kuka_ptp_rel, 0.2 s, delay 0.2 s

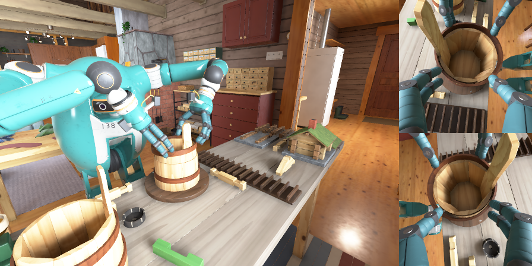R joints 71 43 -46 107 88 -79 78, 429 3 157, 0 53 -85, 99 -9 -5, 85, tips 0 -52 146, 12 52 146, -12 50 147. L joints 86 75 -75 112 -64 56 -125, 428 127 158, 1 -54 -84, -99 -10 6, 86, tips 0 52 146, 12 -52 146, -12 -50 147. Torso joints 480. Base. Camera 888 -268 364, -68 66 -31, 70 72 -1

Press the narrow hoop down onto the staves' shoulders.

R: PTP_REL {A1 -0.03, A2 0.22, A3 0.49, A4 0.07, A5 0.68, A6 -0.10, A7 0.19}
R: GRIP(84.4)
L: PTP_REL {A1 0.56, A2 0.06, A3 0.15, A4 0.14, A5 0.33, A6 0.75, A7 0.78}
L: GRIP(83.7)
L: SET_thumb({thumb_x 0.0, thumb_y -1.0, thumb_z -1.1})
L: SET_index({index_x 0.0, index_y 1.0, index_z -0.2})
